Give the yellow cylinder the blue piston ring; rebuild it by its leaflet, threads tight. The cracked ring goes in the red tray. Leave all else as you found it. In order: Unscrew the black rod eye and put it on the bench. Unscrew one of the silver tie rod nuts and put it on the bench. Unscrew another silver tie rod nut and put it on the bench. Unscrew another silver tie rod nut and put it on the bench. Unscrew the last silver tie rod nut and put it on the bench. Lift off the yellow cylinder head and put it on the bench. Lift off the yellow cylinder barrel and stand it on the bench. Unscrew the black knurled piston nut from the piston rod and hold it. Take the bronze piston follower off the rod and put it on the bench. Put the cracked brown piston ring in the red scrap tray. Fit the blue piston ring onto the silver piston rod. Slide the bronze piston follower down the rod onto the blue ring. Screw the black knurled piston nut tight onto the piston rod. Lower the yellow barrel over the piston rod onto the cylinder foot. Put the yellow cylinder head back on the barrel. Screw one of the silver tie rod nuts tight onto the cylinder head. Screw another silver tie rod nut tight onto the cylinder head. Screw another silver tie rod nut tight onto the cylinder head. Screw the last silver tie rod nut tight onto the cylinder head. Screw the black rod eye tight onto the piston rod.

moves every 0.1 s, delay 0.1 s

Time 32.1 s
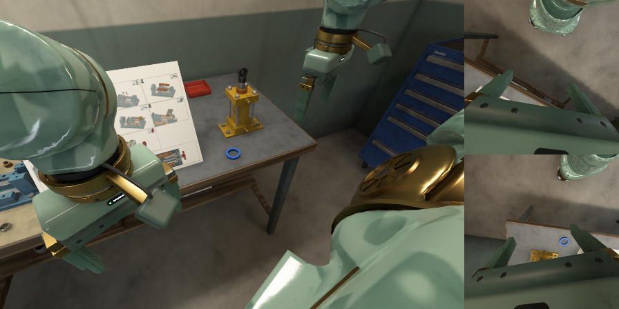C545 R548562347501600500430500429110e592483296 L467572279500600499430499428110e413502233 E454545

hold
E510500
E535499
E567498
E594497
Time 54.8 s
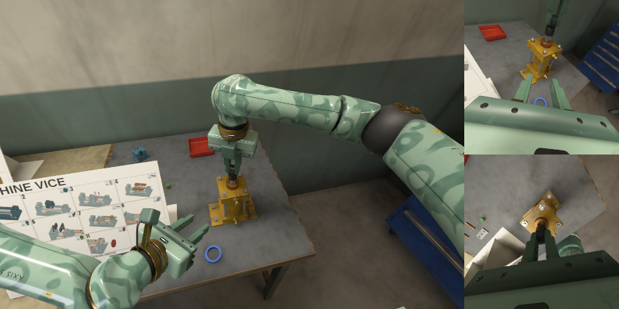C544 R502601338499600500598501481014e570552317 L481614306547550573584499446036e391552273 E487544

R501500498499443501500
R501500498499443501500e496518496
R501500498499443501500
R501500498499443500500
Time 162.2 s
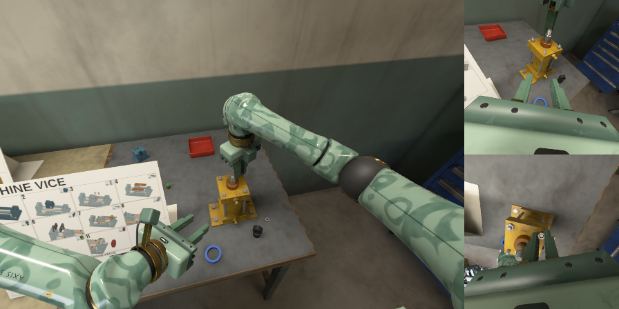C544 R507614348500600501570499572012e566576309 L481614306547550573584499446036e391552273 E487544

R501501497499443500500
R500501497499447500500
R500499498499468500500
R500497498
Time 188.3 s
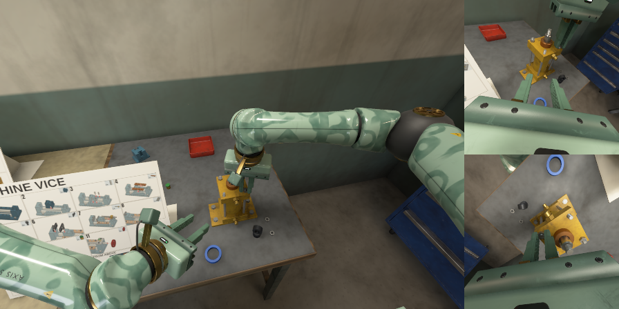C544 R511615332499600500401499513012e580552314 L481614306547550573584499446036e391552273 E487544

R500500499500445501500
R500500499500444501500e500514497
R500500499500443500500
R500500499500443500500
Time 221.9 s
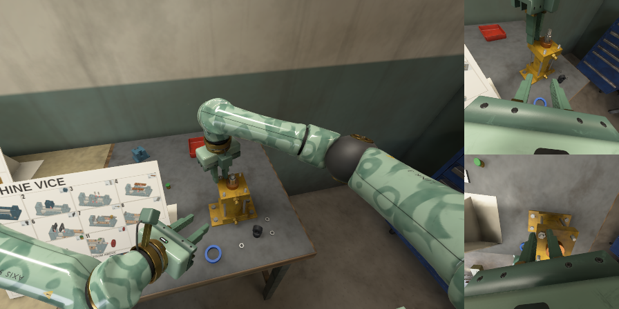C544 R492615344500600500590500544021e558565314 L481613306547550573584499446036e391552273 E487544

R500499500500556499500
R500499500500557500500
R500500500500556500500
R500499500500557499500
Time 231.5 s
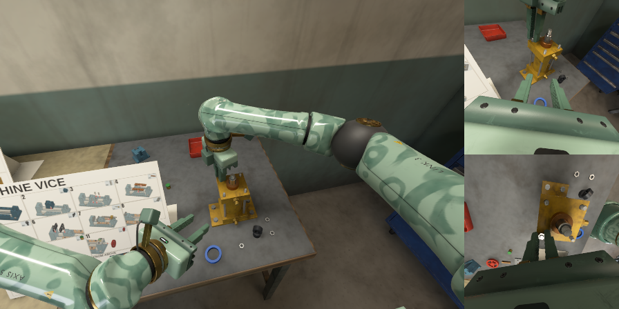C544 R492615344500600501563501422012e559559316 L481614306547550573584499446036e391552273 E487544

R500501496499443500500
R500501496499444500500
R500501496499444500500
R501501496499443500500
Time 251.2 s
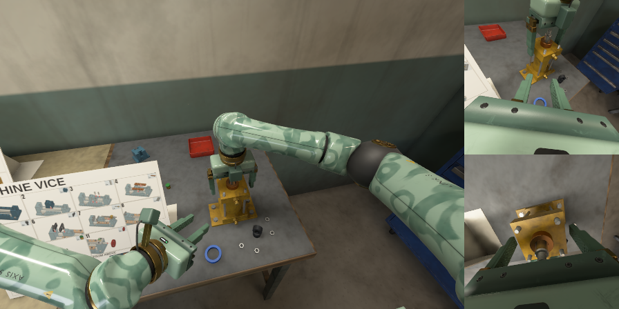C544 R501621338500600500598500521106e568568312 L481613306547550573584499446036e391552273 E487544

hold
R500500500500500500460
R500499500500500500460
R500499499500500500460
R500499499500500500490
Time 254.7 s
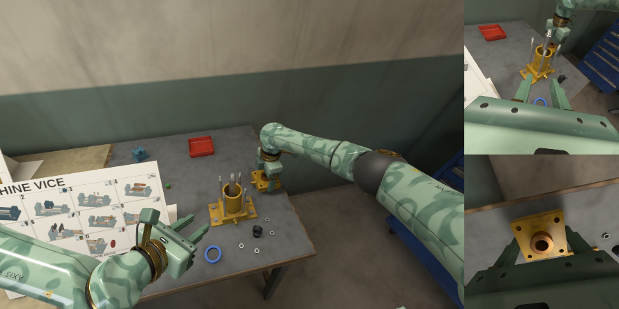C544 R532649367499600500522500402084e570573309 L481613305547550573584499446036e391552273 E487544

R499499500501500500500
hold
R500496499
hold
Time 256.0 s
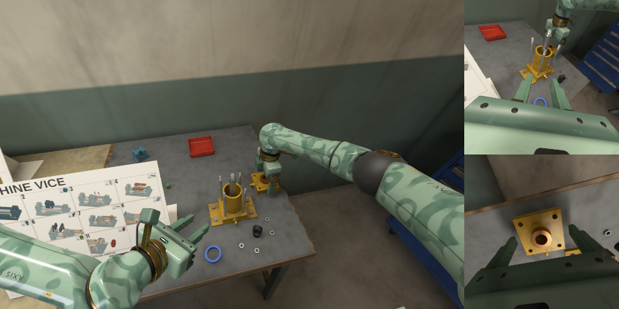C544 R532645368499600501521501402104e572572310 L481613306547550573584499446036e391552273 E487544

R491463491499500500474
R484461485
R478460480
R474463476
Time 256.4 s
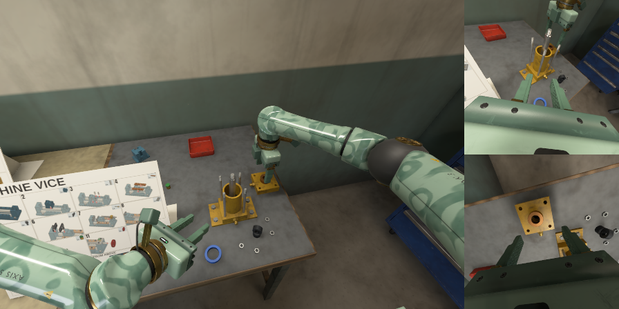C544 R527628363499600501521501402078e578566311 L481613306547550573584499446036e391552273 E487544

R472466473
R471468472
R470473471
R468479469
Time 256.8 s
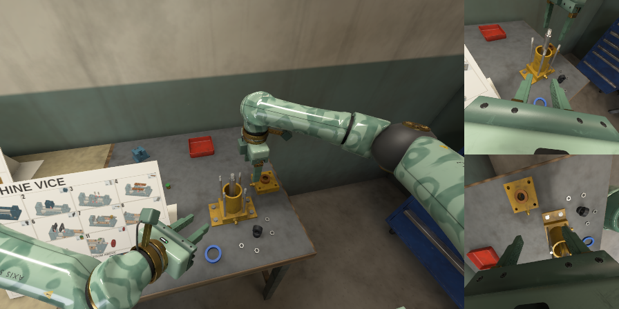C544 R513613349499600501521501402078e576557314 L481613306547550573584499446036e391552273 E487544

R471487472
R477498478
R484508485500500500500
R490516490
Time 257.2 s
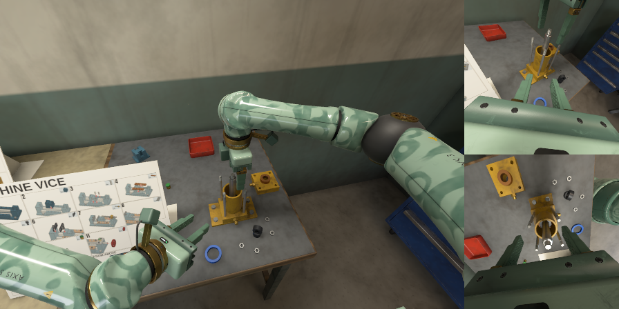C544 R503610340499600501521501402078e572555316 L481613306547550573584499446036e391552273 E487544

R495518494
R498516497
R500510499
R500504499
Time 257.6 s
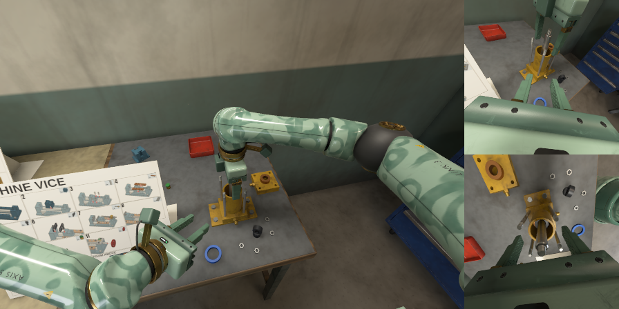C544 R501618338500600501521501402078e569560315 L481613306547550573584499446036e391552273 E487544

hold
hold
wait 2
R500506500
R500512500
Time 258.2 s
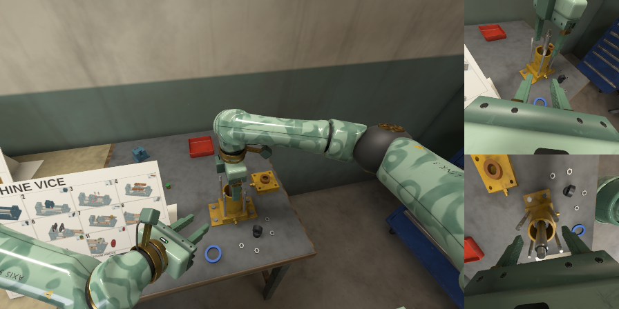C544 R501618338499600501521501402078e569561315 L481613306547550573584499446036e391552273 E487544

R500513500
R501511500
R501506500
R500501500
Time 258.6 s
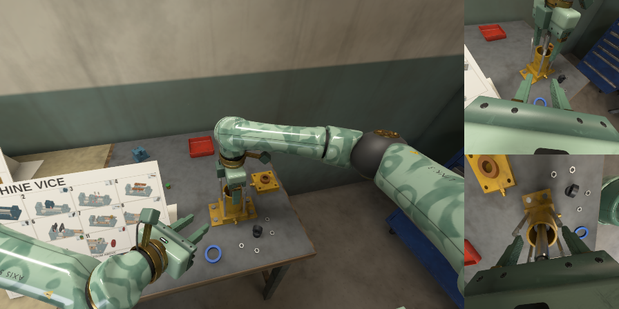C544 R501624338499600501521501402078e569564314 L481613306547550573584499446036e391552273 E487544

hold
R500500499500500500460
R500500499500500500460
R500499500500500500460
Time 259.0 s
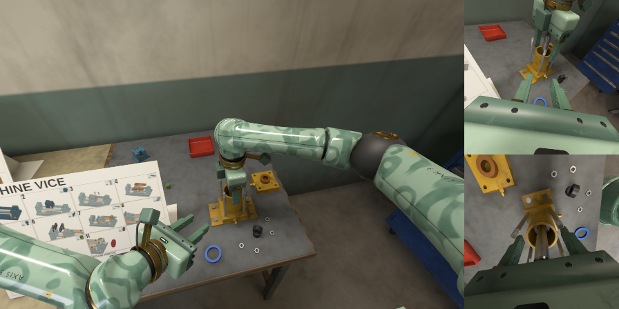C544 R501624338499600501521501402060e569564314 L481613306547550573584499446036e391552273 E487544

R500499500500500500490
R500499500500500500490
R500499500500500500490
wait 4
R500491500
R500481500
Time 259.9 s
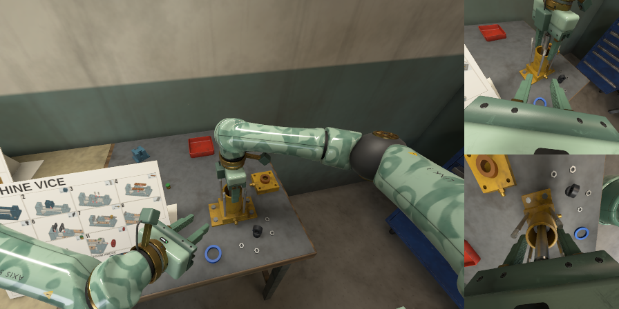C544 R501624338500600500521500402060e569564314 L481613306547550573584499446036e391552273 E487544

R500466500
R500454499
R500447499
R499444500
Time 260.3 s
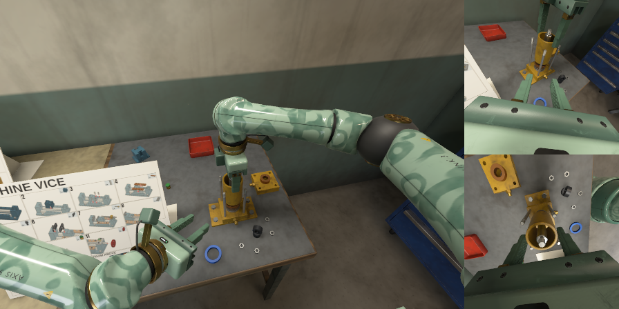C544 R502609338500600500521500402060e570556316 L481613306547550573584499446036e391552273 E487544

R499445500
R499448500
R500456500500499500500
R500467502500498500500
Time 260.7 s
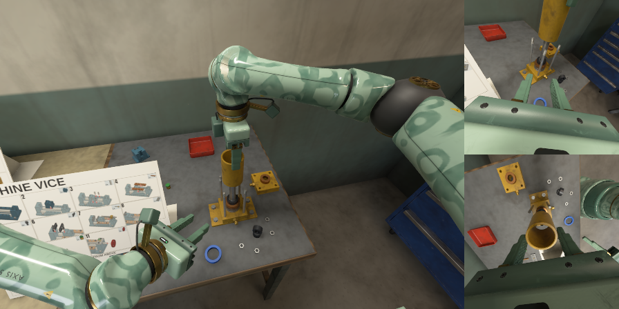C544 R502587338500600500522500402060e570541318 L481613306547550573584499446036e391552273 E487544

R501479510501497500500
R501491519501495501500
R503506529500492501500
R504518537500491500500
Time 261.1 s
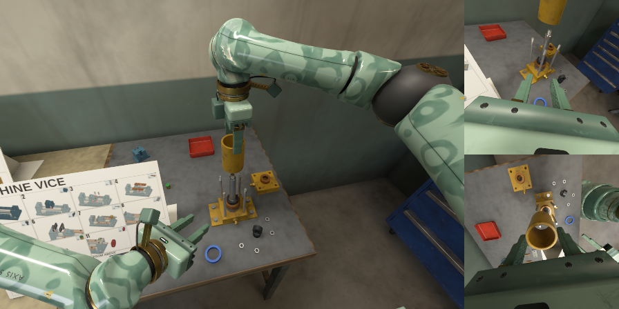C544 R502582347499600500530500405060e567538318 L481613306547550573584499446036e391552273 E487544

R504528538500490500500
R504534535501489500500
R503540527501488500500
R503542518500489499500
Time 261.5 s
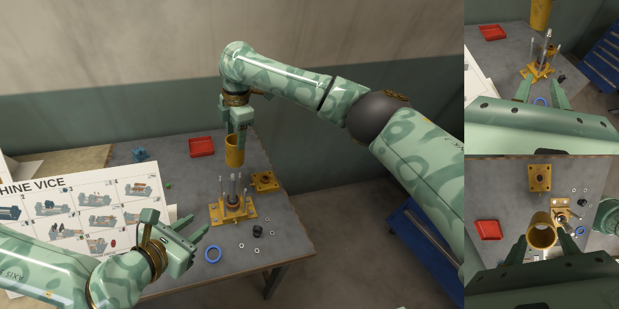C544 R504594361499600500543501410060e562546318 L481613305547550573584499446036e391552273 E487544

R502546509500489499500
R500548502501489500500
R500549499501489500500
R500546498500489500500
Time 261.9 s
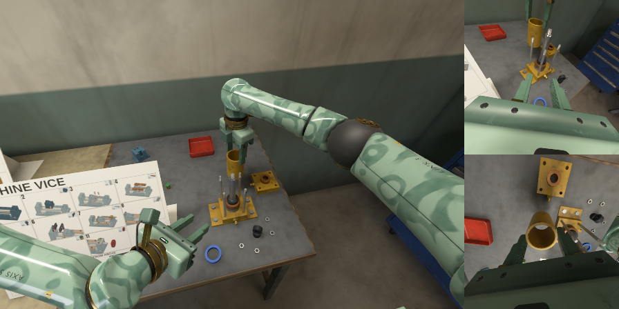C544 R504616365500600501558501419060e557558316 L481613306547550573584499446036e391552273 E487544

R500537498500492500500
R500526498500495500500
R500515499500497500500
R500508499
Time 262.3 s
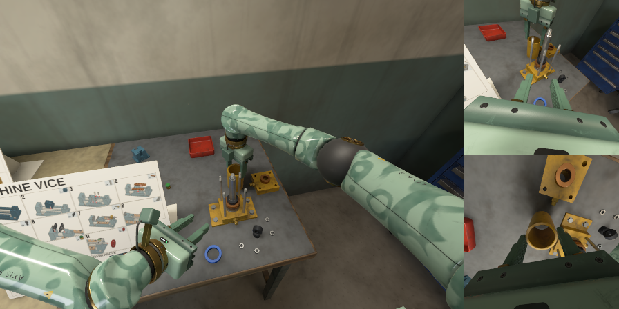C544 R504631365500600500566500425060e553567313 L481613306547550573584499446036e391552273 E487544

R500502499501499500500
hold
hold
hold
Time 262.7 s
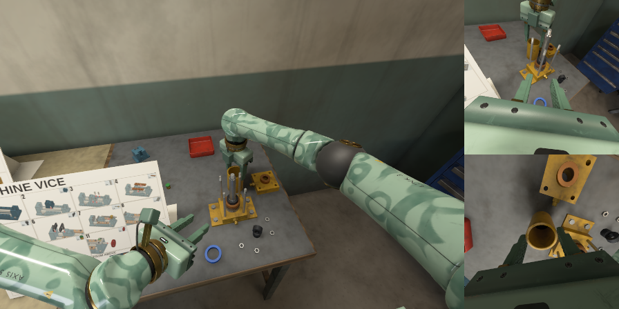C544 R504633366500600501567501426060e553568313 L481613306547550573584499446036e391552273 E487544

R500501499500500500518 L505504508500501500512
R500499499500499500500 L511510518
R500490500500494500500 L517516526
R500480500500487500460 L521520531
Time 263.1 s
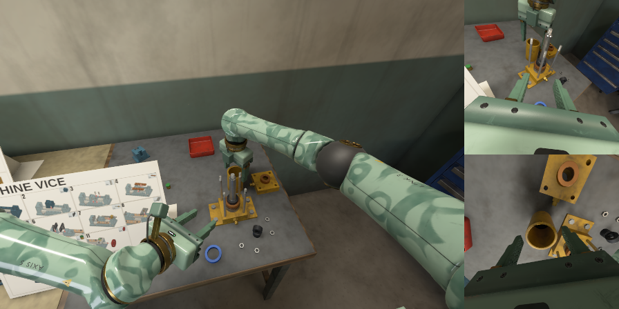C544 R504631365499600501570501429078e554568313 L485618313548550572584499445048e396554277 E487544

R500473496500473500460 L521521532
R500470493500459500463 L520520531
R500471490500454500500 L516516524
R499471487499452500500 L512512519
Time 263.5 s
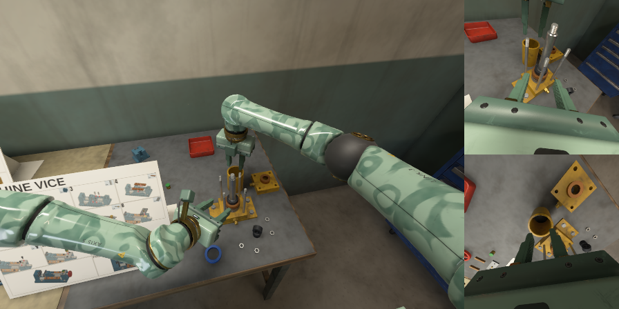C544 R504620363499600502595501468032e557565314 L493626325548550572584499445048e405558282 E487544

R498472484499452500500 L509508513
R498473482500451500500 L506506509
R498474481500451500500 L503503504
R498476479499452500500
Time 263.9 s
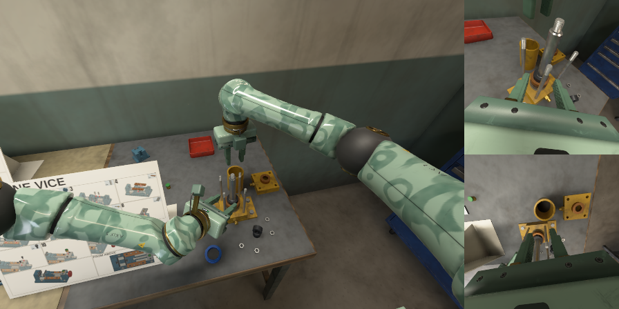C544 R503608356499600502591500541032e562562315 L497630331548550573584500445048e411560284 E487544

R498477477499452499500
R498479476500453499500
R498483476499455500500 L500499500
R498488476499459500500
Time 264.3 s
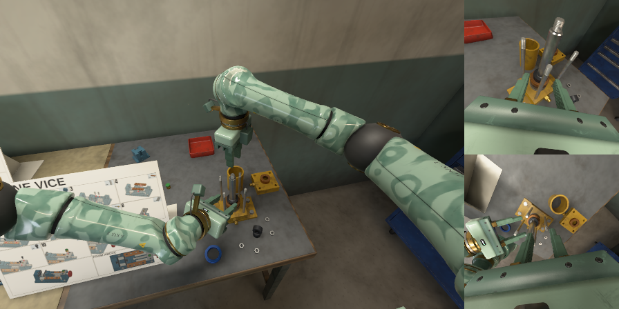C544 R502599346500600502540498592032e565560315 L497630331548550572584500445048e411561284 E487544

R498496481499467500500
R499504486499475500500
R499510492499484500500
R500512497500491500500
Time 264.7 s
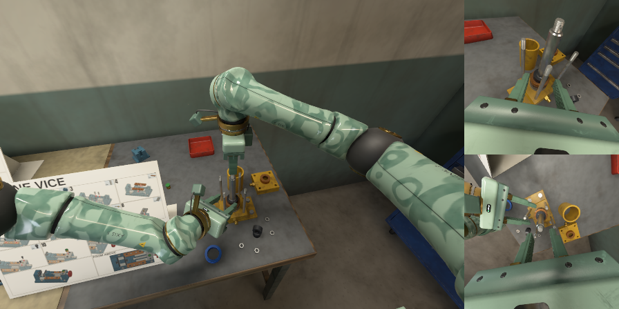C544 R502598339499600501494499600032e567562315 L497630331548550572584500445048e411560284 E487544

R500507498500496500500
R500502499
hold
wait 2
R500506499500491500500 L504504505e507500503
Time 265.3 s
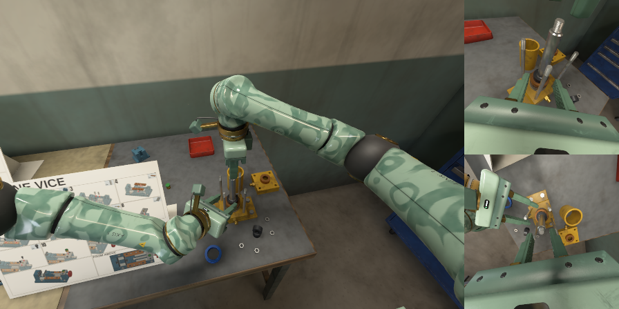C544 R501601338499600501489499599032e566566314 L497630331548550572584500445048e411560284 E487544

R500513499500482500500 L507507510e513502504
R500517500500478500500 L508508513
R500518500500476500500e493523490 L508508512
R500516499500478500500e487533484 L507507512
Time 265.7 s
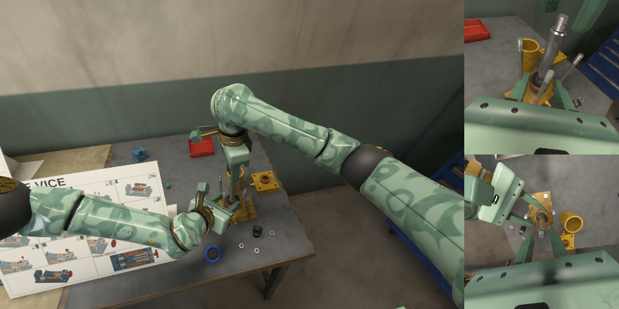C544 R501606339499600501467499594032e565571311 L499633335548550572584500445048e416562285 E487544

R500512498500483500500e481537480 L507506511
R500507499501491500500e486524486 L505503506
R500503500501498500475e494508495 L501501501501500500460
Re498501499 L500499499501500500460
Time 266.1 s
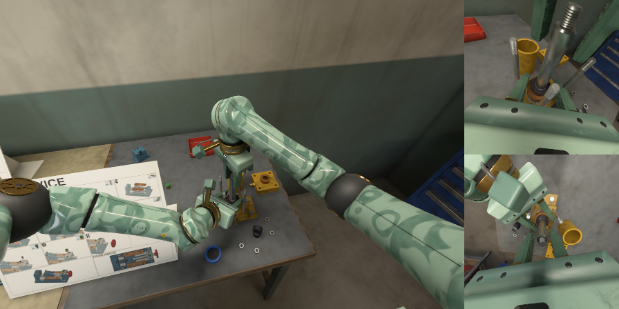C544 R501611339499600501444499583032e559584305 L502635339548550572584500445048e420563286 E487544

R500499499 L500500499500500500463
hold
hold
hold
R500499499500524499500
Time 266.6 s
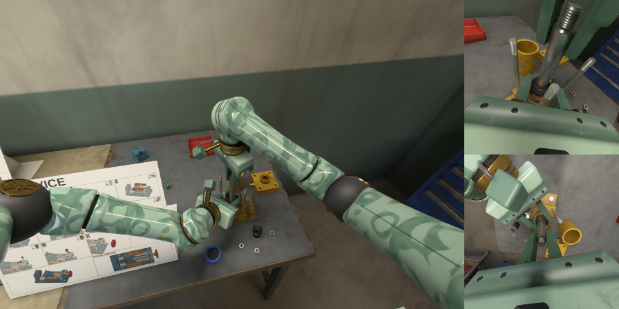C544 R501612339499600501444499583019e559585304 L502635339548549573583500445036e420564286 E487544

R500499499500547499500
R500499501501554499500
R501498501500556498500 L500500501
R501498501500556498500
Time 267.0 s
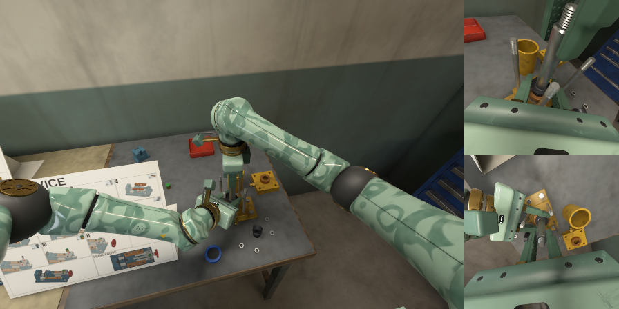C544 R501612339500600501519499598019e563578308 L502635339548549573583500445036e420564286 E487544

R501498500501555498500
R501498500501555498500
R501498500500555498500
R501498500500555499500e503487506
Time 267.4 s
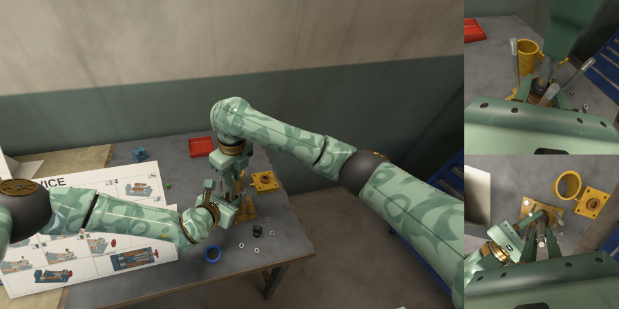C544 R501612338501600500580499560019e565573311 L502635339548549573583500445036e420564286 E487544

R501498500501556498500
R501498500500555498500 L500500499
R501498500500555498500
R501498500500555498500e501488504
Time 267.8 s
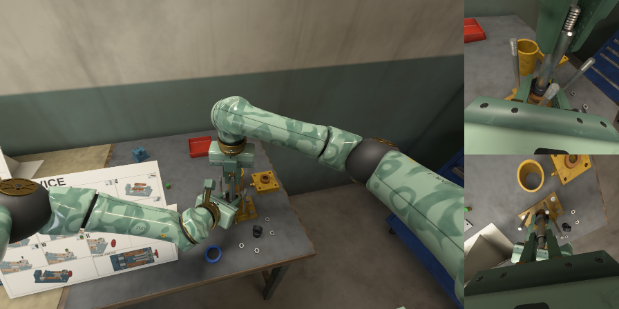C544 R501612338500600499598500478019e567567313 L502635339548549573583500445036e420564286 E487544

R501498500500554498500
R500498500500555498500
R500498500500555498500
R501498500500556498500 L500500499
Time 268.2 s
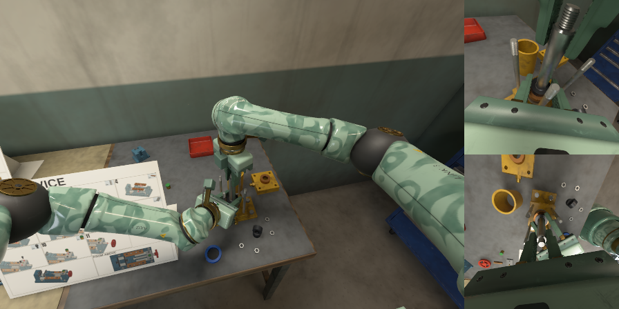C544 R501612338500600499549499413019e569562315 L502635339548549573583499445036e420563286 E487544

R501497500500555499500
R501497501500556499500e501489502
R500497500500555499500
R500497500500555499500 L500500499
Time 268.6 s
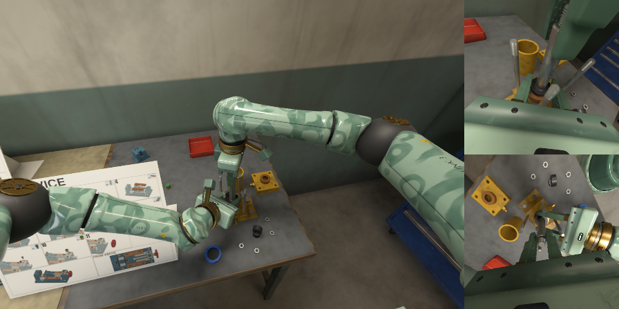C544 R501612338499600499465499406019e570557316 L502635339548549573583500445036e420564286 E487544

R500497500500555499500
R500497500500555499500
R500497500500554500500
R500497500500555500500
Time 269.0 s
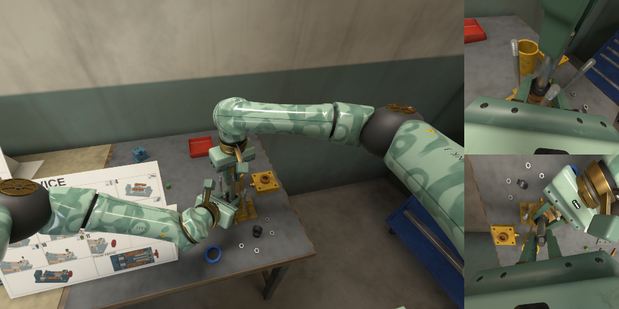C544 R501612338499600500407499464019e570552317 L502635339548549573583500445036e420564286 E487544

R500497500500556500500
R500497500501555500500
R500497500501551500500e500490501 L501499498
R500497500501531500500
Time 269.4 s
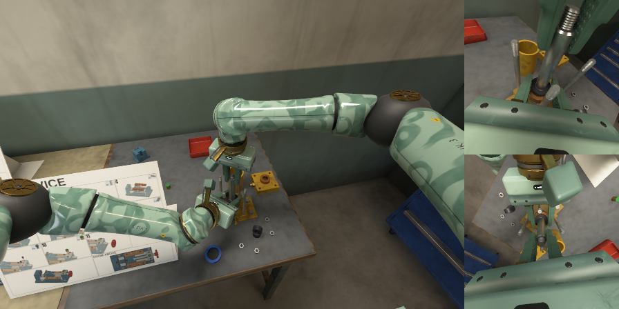C544 R501612338499600500411499546019e569546317 L502635340548549573584500445036e420564286 E487544

hold
hold
R500497501501500500500
hold
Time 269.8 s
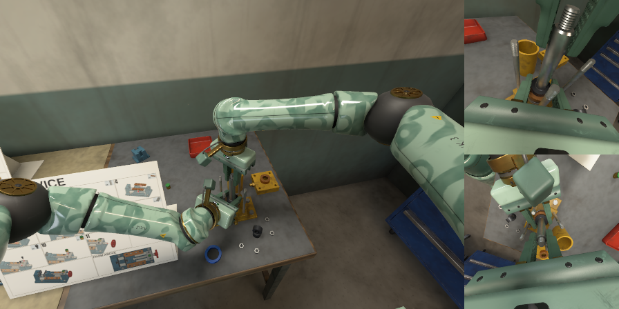C544 R501612338499600500421500562019e569545317 L502635339548549573584500445036e420563286 E487544

hold
R500497500502500500513
hold
hold
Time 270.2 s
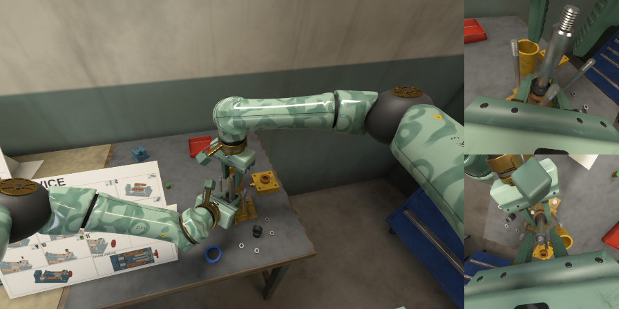C544 R501611339499600501421499562032e569545317 L502635339548549573584500445036e420563286 E487544

R500500499500499500500
R500500499500495500500
R500500499500475500500
R500500499500453500500
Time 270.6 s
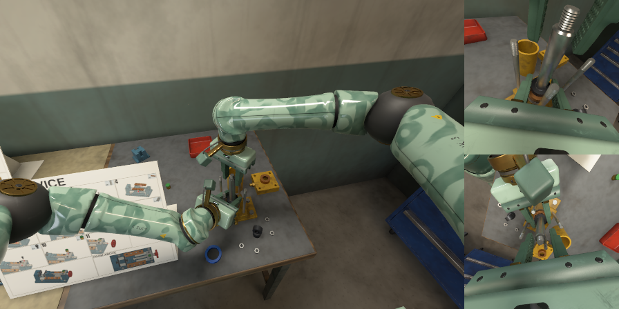C544 R501611339499600501416499555032e569545317 L502635339548549573584500445036e420564286 E487544

R500500499499443500500
R501500499499443500500
R500500499500443500500
R500500499500442501500
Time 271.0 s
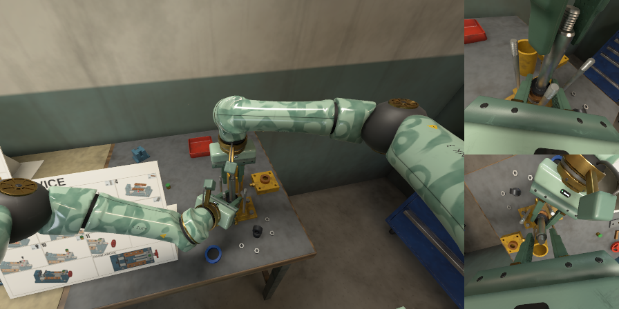C544 R501611339499600500404499473032e570550317 L502635339548549573584500445036e420563286 E487544

R500500498500442501500
R501500499500442500500e500515497
R501499499500443500500
R500499499500442500500
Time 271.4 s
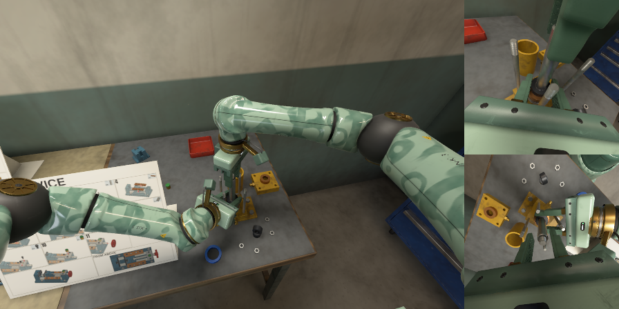C544 R501611338499600499462499408032e570555316 L502635339548549573584500445036e420563286 E487544

R500500499500443500500
R500500499500442500500
R500499499500442501500
R501500499500442501500e497514496
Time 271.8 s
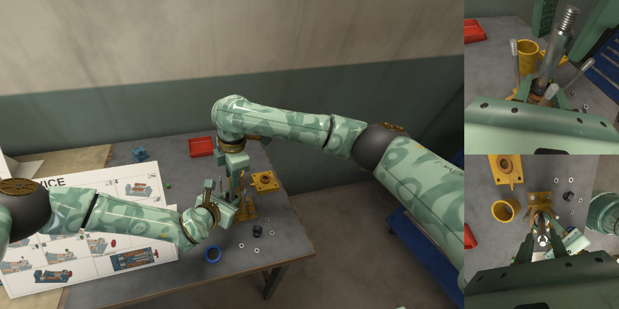C544 R501611338500600498548498412032e568560315 L502635339548549573584500445036e420563286 E487544

R501500499500442500500
R500500499500442500500
R500500499500443501500
R500500499500442501500e496515495
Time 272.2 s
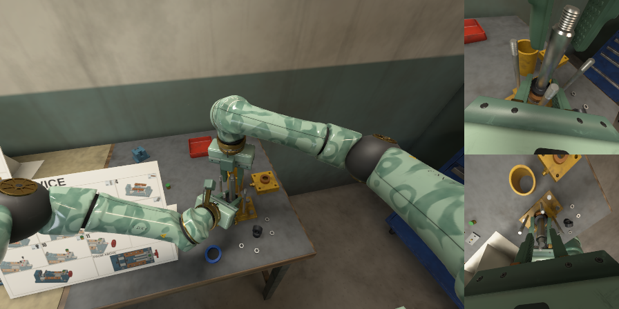C544 R502612338501600499600499493032e567567313 L502635339548549573584500445036e420563286 E487544

R500500499500442501500
R500500499500443501500
R500499500500443500500
R500500499500442500500e494515494
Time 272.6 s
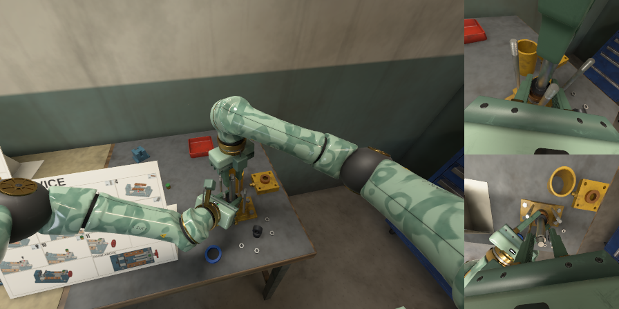C544 R501611339502600501567499574032e565572311 L502635339548549573584500445036e420563286 E487544

R500500499500442501500
R500500499500446501475
R500500499500467500500
R500500500500490500500
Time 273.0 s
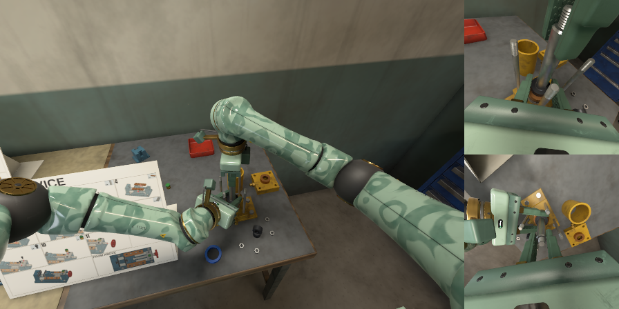C544 R501611338501600502504498600019e563577309 L502635339548549573584500445036e420563286 E487544

hold
R500500499500504500500
R500500499500525500500
R500500500500547499500e504490504
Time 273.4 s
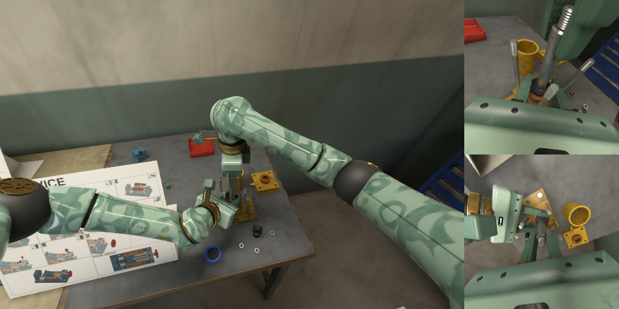C544 R501611338501600501507499600019e563577309 L502635339548549573583500445036e420563286 E487544

R501499501500557499500
R501499500501559499500
R501499500501558498500e504487506
R501499500500558498500
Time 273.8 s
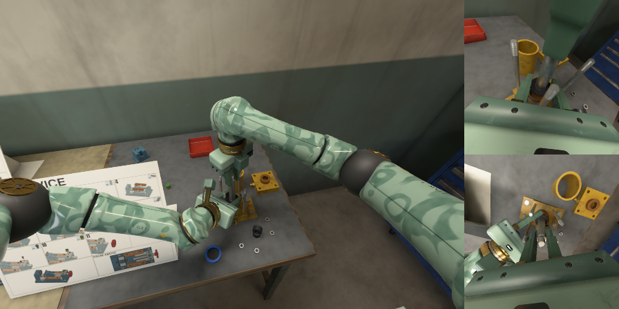C544 R501612338501600500580499560019e565572311 L502635339548549573583500445036e420563286 E487544

R501499500501558499500
R501499500501558498500
R501499500500558498500e501487505
R501499500500558498500
